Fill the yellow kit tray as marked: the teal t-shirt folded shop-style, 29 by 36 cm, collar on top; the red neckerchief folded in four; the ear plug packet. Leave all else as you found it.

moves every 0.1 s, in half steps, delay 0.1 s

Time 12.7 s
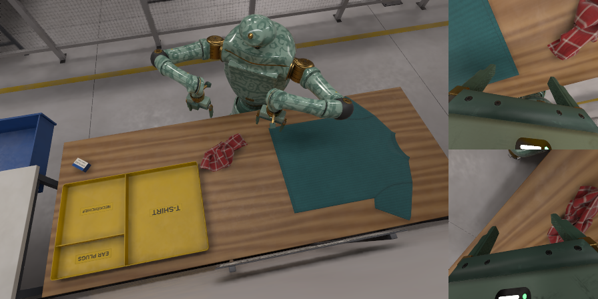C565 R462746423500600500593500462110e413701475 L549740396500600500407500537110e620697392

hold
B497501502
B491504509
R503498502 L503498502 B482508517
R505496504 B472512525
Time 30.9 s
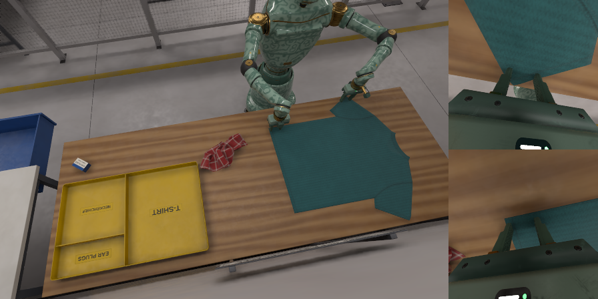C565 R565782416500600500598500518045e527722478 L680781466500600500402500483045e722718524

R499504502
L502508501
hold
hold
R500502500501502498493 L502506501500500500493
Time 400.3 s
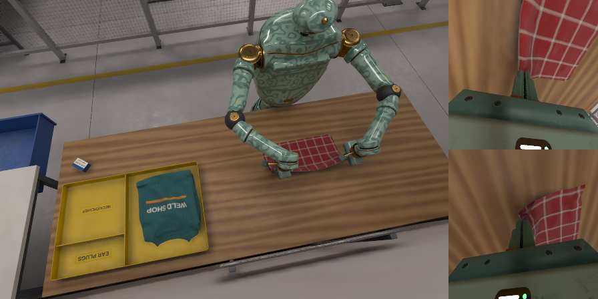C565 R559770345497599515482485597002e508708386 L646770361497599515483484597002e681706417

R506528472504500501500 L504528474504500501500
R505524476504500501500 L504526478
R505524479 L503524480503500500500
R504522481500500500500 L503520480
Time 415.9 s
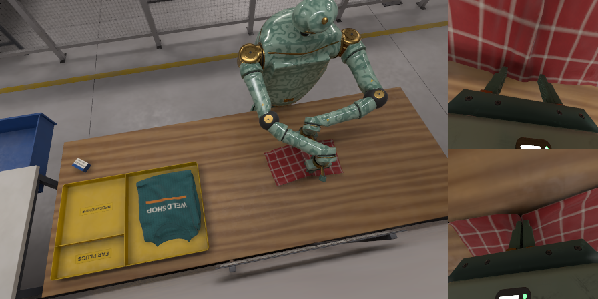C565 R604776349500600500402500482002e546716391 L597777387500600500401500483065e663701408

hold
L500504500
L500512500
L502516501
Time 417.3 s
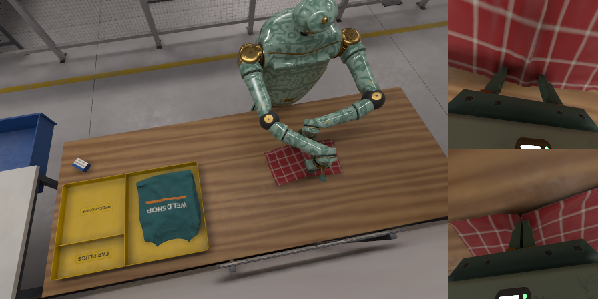C565 R604776349500600501402500482002e546716391 L597782387500600500402500483065e662704409

hold
L500504500502500501503
L500504500502500501494
hold
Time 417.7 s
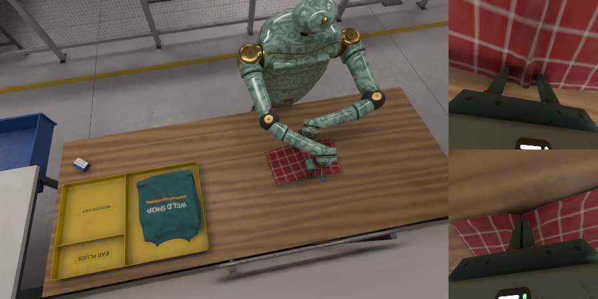C565 R604776349500600501402500482002e546716391 L597782387500600501402500482058e662704409

hold
hold
L500504500498500499490
L500504500500500500490
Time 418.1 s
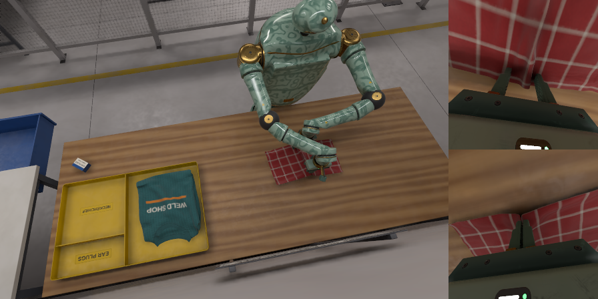C565 R604776349500600501402500482002e546716391 L597782387500600500402500482039e662704409

L502504501500500500503
hold
hold
L502504501500500500493
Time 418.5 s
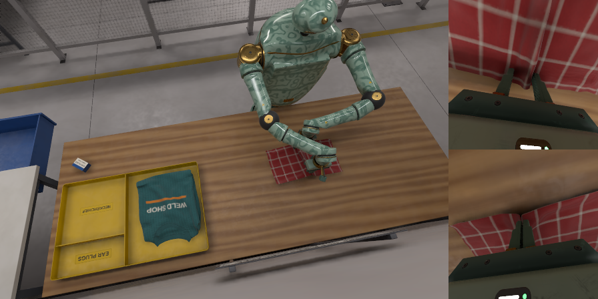C565 R604776349500600501402500482002e546716391 L597782387500600500402500482039e662704409

hold
hold
L499504502
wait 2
L500504500500500500490
L500504500500500500490
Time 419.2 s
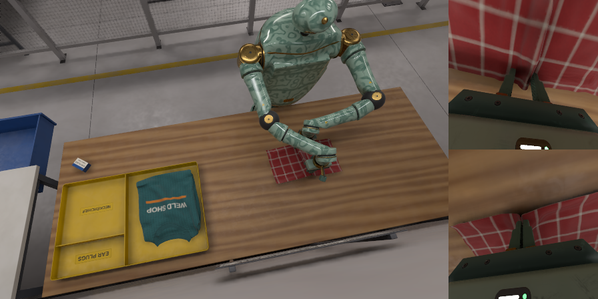C565 R604776349500600501402500482002e546716391 L597782387500600500402500482032e662704409

L500504503500500500490
L500504503500500500503
hold
L502504501500500500493
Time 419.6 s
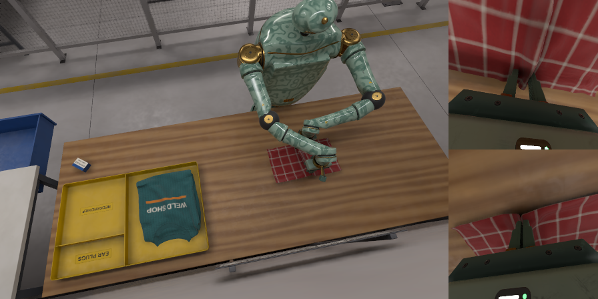C565 R604776349500600501402500482002e546716391 L597782387500600500402500482025e662704409

L502504501500500500490
hold
L499504502500500500503
L499504502500500500496
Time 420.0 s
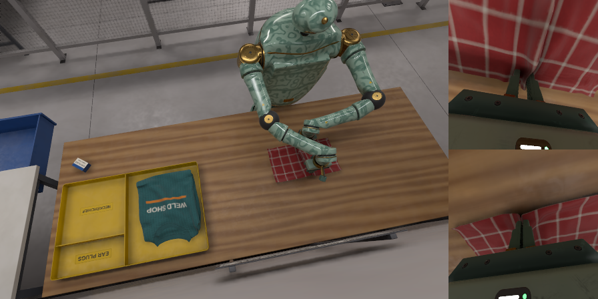C565 R604776349500600501402500482002e546716391 L597782387500600500402500482016e662704409

hold
hold
hold
L502504501500500500494
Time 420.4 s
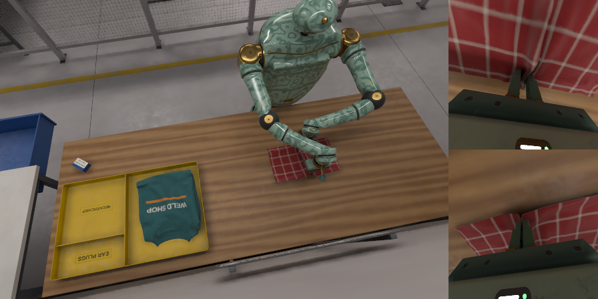C565 R604776349500600501402500482002e546716391 L597782387500600500402500482013e662704409

L502504501500500500494
hold
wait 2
L500506500500500500490
hold
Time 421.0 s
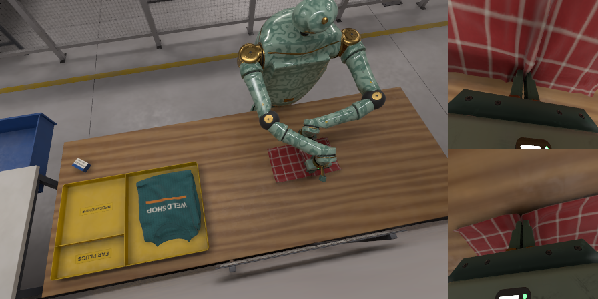C565 R604776349500600501402500482002e546716391 L597782387500600500402500482003e663704409

L500504503
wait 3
R500498500 L500500503
R500496500 L500494503
R499494502 L500486500
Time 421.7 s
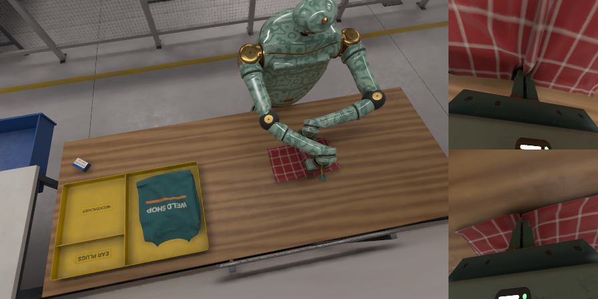C565 R604776349500600501402500482002e546716391 L597781387500600500402500482003e663704409

R499490502 L500480500
R500488500 L499476502
R500484500 L499474502
R499480502 L500472500
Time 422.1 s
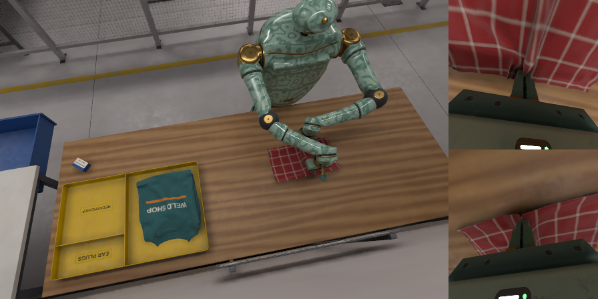C565 R604773349500600501402500482002e545715390 L597776387500600500402500482003e663701408

R499476502 L502470501
R499472502 L502468501
R499470502 L500468500
R502474501 L499474502
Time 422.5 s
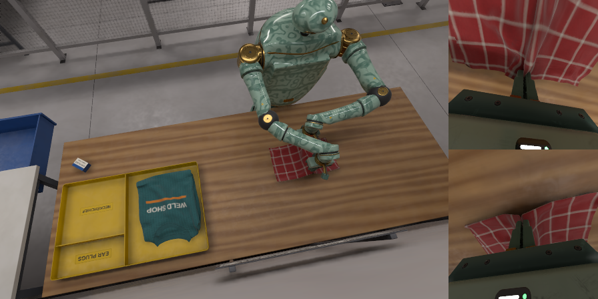C565 R604768349500600500402500483002e544712389 L597769387500600500402500482003e664696408

R500480500 L499482502
R499490502 L500490500
R499496502
hold
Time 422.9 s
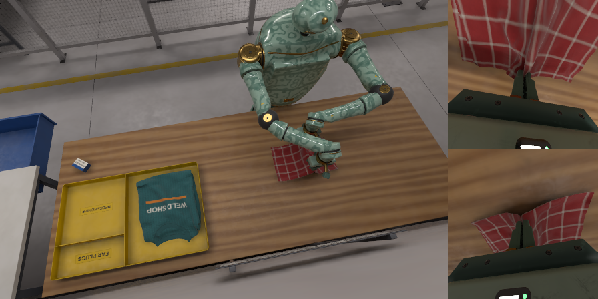C565 R604765349500600500402500483002e544711389 L597767387500600500402500482003e664694408

hold
R502488501 L499488502
R500476503 L499476502
R499464502 L500466503
R499458502 L500458503
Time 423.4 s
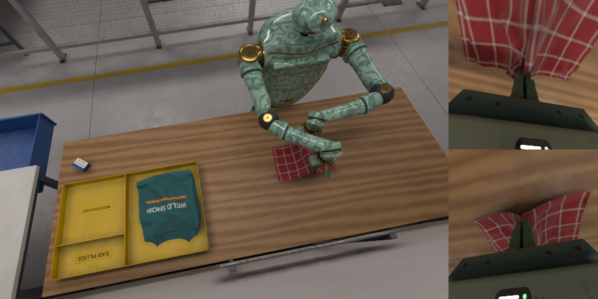C565 R604762349500600500402500482002e543709388 L597764387500600500402500482003e665691408

R500456503 L500454500
R498454503 L500454500501502498500
R498452503500502500500 L500452503500504500500
R498450503500504500500 L499450504500504500500
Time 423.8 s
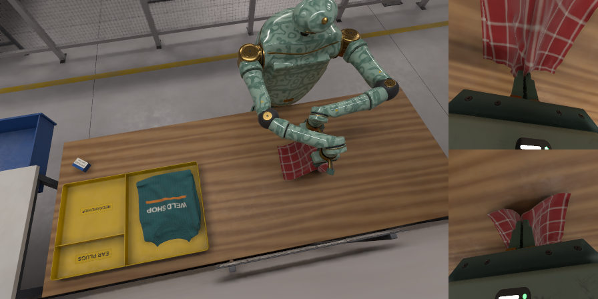C565 R604752349501600500402501483002e543704387 L597754387500600500402500483003e665684408

R496450505500504500500 L502450504500504500500e506472505
R496448505500504500500 L502448504500506500500e508474506
R495450504500506500500 L504450505501506498500
R495452504500508500500 L505452506501506498500
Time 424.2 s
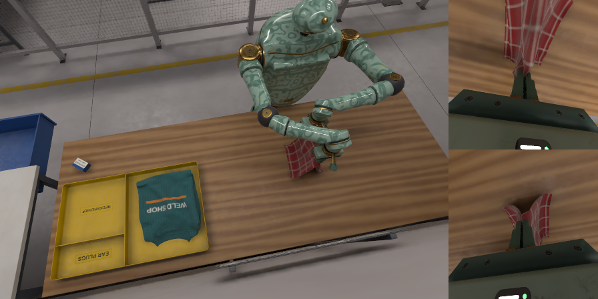C565 R603740350501600500401501486002e541697385 L598742388500600500401500486003e666677409

R493456502501512498500 L506458505500512497500
R492460501499516494500 L509462501499518494500
R487464501499520492500 L513464499500522490500
R484466498498524489500 L515466496498524489500
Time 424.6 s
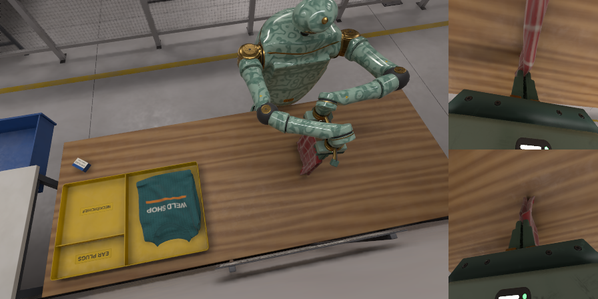C565 R602731350503600499400503497002e537692384 L600733388503600500400503497003e666671411

R482470497499526487500 L519470494497526488500
R481472496499526487500 L523472492498526486500
R481474496499526487500 L521476491498526486500
R481478496497526488500 L520478490497526488500
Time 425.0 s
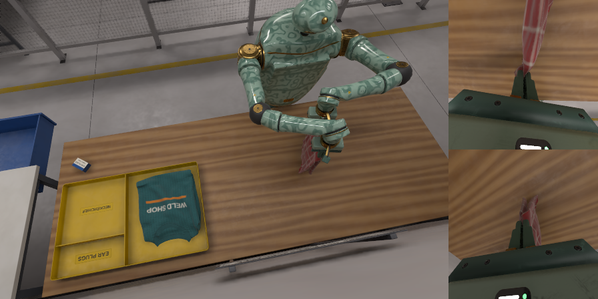C565 R598725349512599496402513516002e529690383 L604727386512599497402513516003e665666412

R484482495495526489500 L518482489494526488500
R485486497495526489500e463494500 L518484486494526488500
R486486495494524488500 L519486481493526490500
R485486494493524490500 L518486479493526490500e507506500
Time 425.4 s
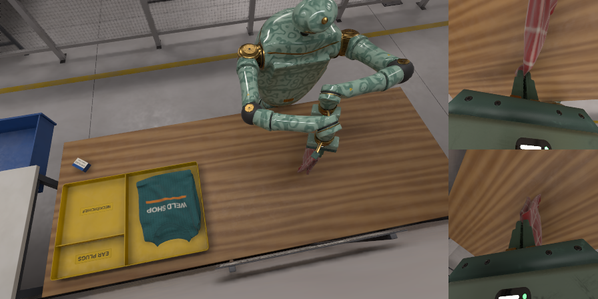C565 R594721347520597489409522535002e520689383 L608723383520598490409522535003e666665412

R485488494493526490500 L519488477491526489500e506510499
R486488492493526490500 L520488475491526489500
R488488493493526490500 L519490474491526489500
R488490493494526488500 L517490473493526490500
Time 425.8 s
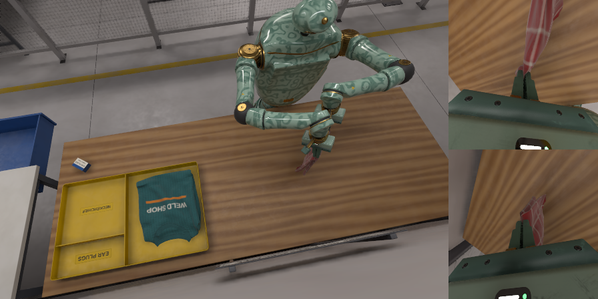C565 R591719345524595479420532550002e514689383 L612721378524595479420532550003e668667412

R488492493494524488500 L517490470493526490500
R489492492493524490500 L516492467491526489500
R490492493493526490500 L516492467491526489500
R495492494493526490500 L515492466490526490500
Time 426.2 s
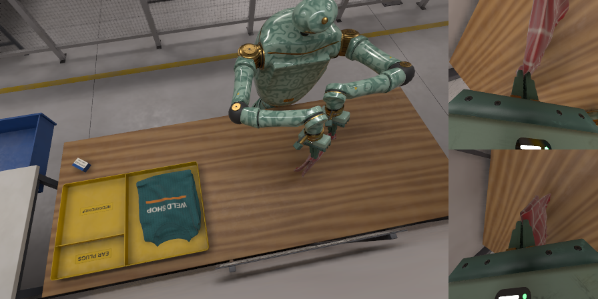C565 R588717344527591469434541562002e509689384 L616719371527591469434541563003e670670412

R496494492491526491500 L513494465490524490500
R496496492489524492500 L514494463489524492500
R497496490489524492500 L513492462486526492500e514540498
R498496489489524492500 L512494459486526492500e516546499
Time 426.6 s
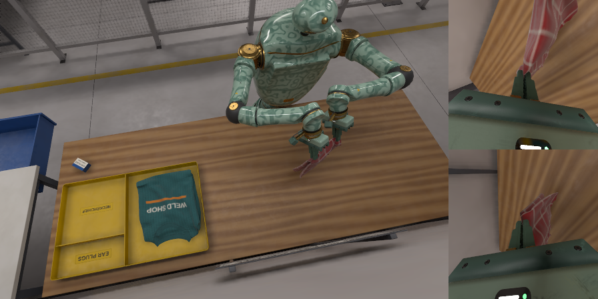C565 R587716342526586457450551570002e507690385 L619717362526586457450550571003e673677412

R499494487486524492500 L512494457486524492500e514544501
R498494486486526492500 L510494455485524494500
R498496486486526492500 L511494454485524494500
R499496484486524492500 L513496452486524492500
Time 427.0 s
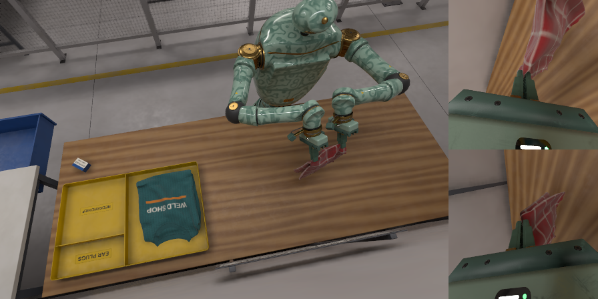C565 R587715338522580444468560573002e507689385 L622716353521580444467560573003e676686412

R500496483488524493500 L511496451486526492500
R499496484488524493500 L511494451483524493500
R499496487489518495500 L508494461486520495500
R499496492492512497500 L504496474491514496500
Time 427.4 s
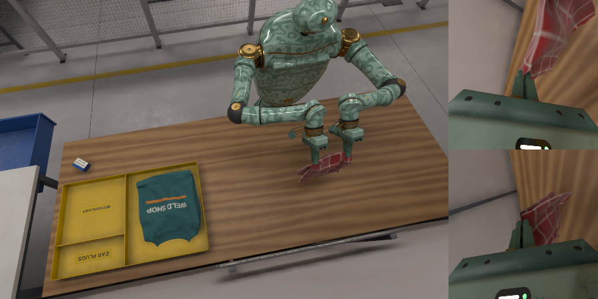C565 R587714335515573433484569571002e510690384 L625716342515573433483569571003e678694413

R500498497496506499500 L499498487
R500498500
L499498502
hold
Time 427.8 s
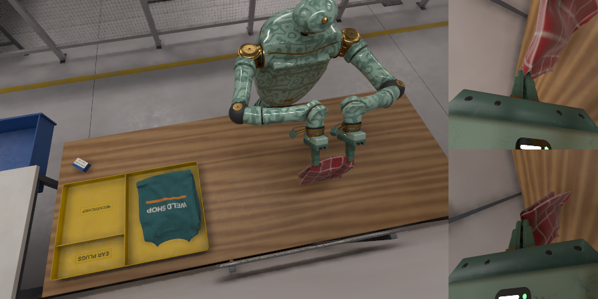C565 R587714334513571430487571569002e510689384 L625716339513571430487571569003e678694414

hold
hold
hold
hold
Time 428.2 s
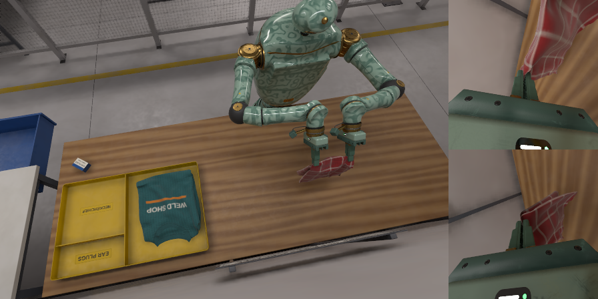C565 R587714334513571430487571569002e510689384 L625715339513571430487571570003e678694413

hold
hold
hold
hold
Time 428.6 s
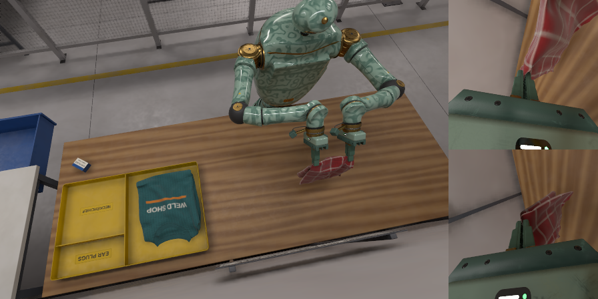C565 R587714334513571430487571569002e510689384 L625715339513571430487571570003e678694413

hold
hold
hold
hold
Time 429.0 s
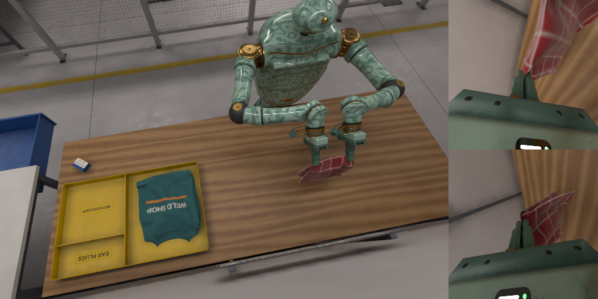C565 R587714334513571430487571569002e510689384 L625715339513571430487571570003e678694413

hold
hold
hold
hold
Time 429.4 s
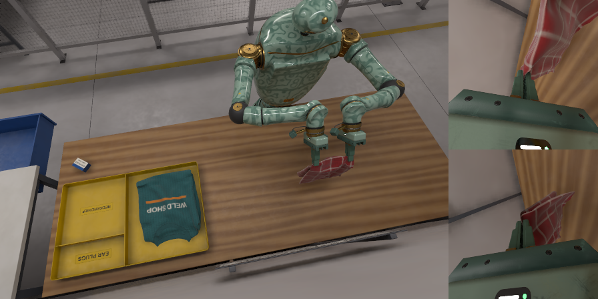C565 R587714334513571430487571569002e510689384 L625715339513571430487571570003e678694413

hold
hold
hold
hold
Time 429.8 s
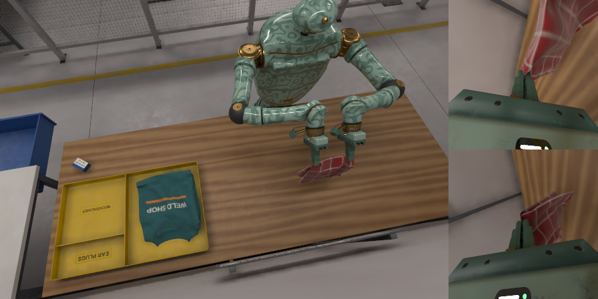C565 R587714334513571430487571569002e510689384 L625715339513571430487571570003e678694413

hold
hold
hold
hold
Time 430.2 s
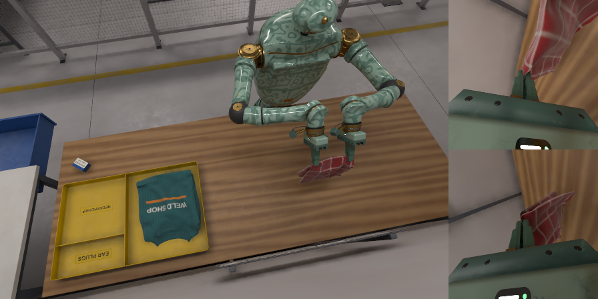C565 R587714334513571430487571569002e510689384 L625715339513571430487571570003e678694413

hold
hold
hold
hold
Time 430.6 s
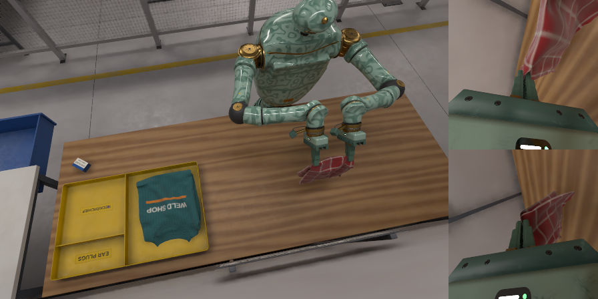C565 R587714334513571430487571569002e510689384 L625715339513571430487571570003e678694413

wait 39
B500498500
B501493499
B502488498
B502483497
B502479496
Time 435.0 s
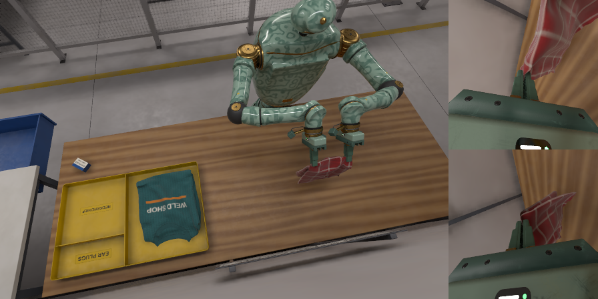C565 R583714332512571430487571569002e505689383 L621715338513571430488571570003e673694411

B503474496
B504470495
R497500500 B504466494
B505461493
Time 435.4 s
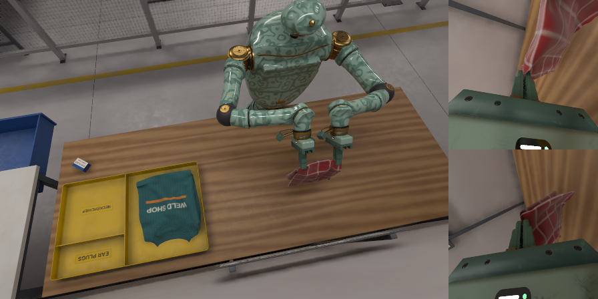C565 R569714329511571430488571570002e491689380 L607715334512571430489571570003e659694406

B505457493
B505454492
B506450491
B507446491
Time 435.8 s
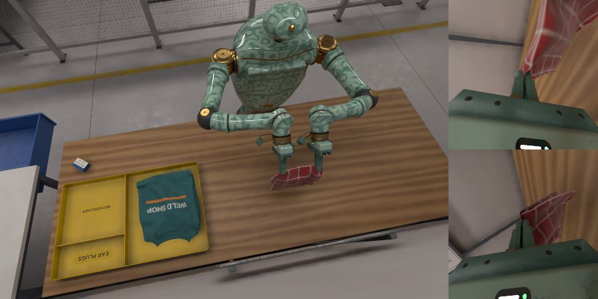C565 R546714324510571430490571570002e469689376 L585715327510571430490571570003e637694398

B507443491
B507441490
B507438489
B507436489
